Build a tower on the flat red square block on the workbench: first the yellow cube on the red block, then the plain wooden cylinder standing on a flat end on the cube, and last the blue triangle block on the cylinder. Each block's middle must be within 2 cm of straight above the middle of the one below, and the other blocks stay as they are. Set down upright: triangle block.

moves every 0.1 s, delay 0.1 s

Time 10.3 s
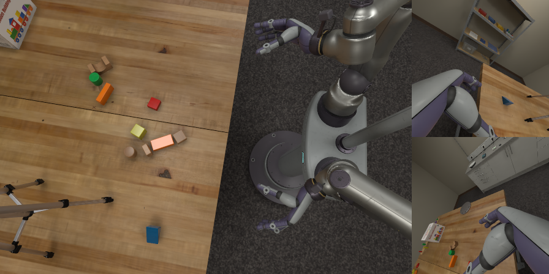C576 R537664363407536493510543590106t516488636i528615637m505616638r482616634 L541706246411544513495463593106t517512636i528385637m506384638r482384634

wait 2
Rr501490502
Rr504459498
Rr506431479
Rr505432459
Rr503460464
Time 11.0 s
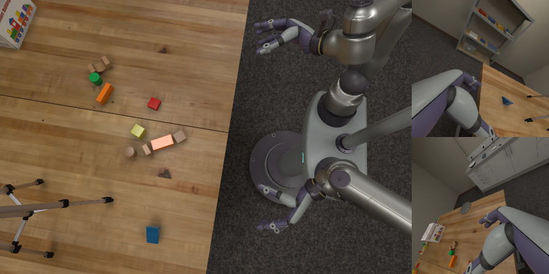C576 R537664363407536493510543590106t516488636i528615637m506616638r486574632 L541706246411544513495463593106t517512636i528385637m505384638r482384634

Rr501483474
Rr500495488
Rr500497493
R493505499501499500500t500506501i499494501m500494500
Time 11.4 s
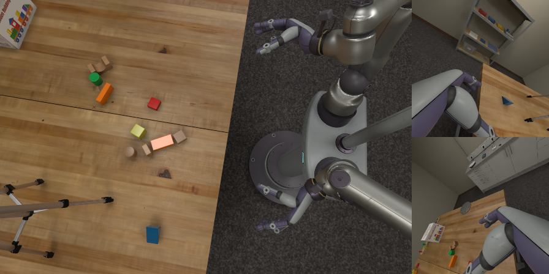C576 R537664363407536493510543590106t516488636i528615637m505616638r489532592 L541706246411544513495463593106t517512636i528385637m506384638r482384634

R483513496501498500500t500511501i499489501m500488500
R473522493502496500500t500512501i499488500m500488500
R465528492504494500500t500512500i499490499m500488500
R461531492505492499500t500507500i500495500m500495500
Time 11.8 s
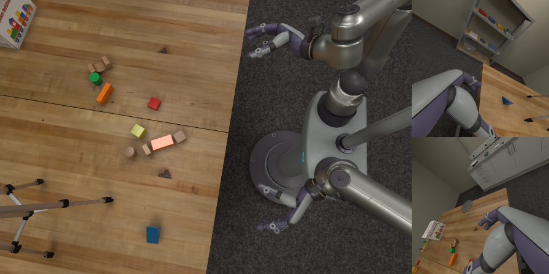C576 R531669361407536491507541591091t517498637i527604638m505605638r489531589 L541706246411544513495463593106t517512636i528385637m506384638r482384634

R459532491506491499500t500510501i500496501m500494500r500499497
R460531491506490500500t500502500i500497500m500498500r500500499
R459532491507489500500t500506500m500497500
R459532492507489499500t501518499i499491500m500491499r500499497
